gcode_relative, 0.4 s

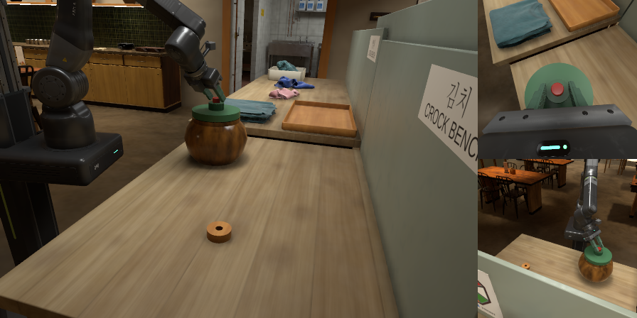R 500 149 223, 35 59 -73, 87 -50 1, 44. Camera 661 -886 435, -7 92 -39, 100 9 4

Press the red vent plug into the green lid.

G91 G1 X-0.6 Y-1.9 Z28.6 A0.0 B-0.4 C0.0 S44.0
